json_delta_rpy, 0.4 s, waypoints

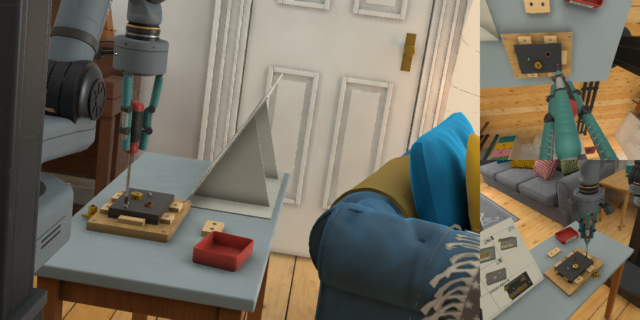R 565 -66 172, 0 0 -100, -76 -66 0, 28. Camera -883 -416 529, 97 9 -24, 13 -98 12

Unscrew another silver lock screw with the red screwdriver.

{"arm": {"position": {"x": -1.1, "y": -0.5, "z": -0.3}, "rotation": {"roll": -0.7, "pitch": 0.2, "yaw": -55.2}, "grip": 0.00}}
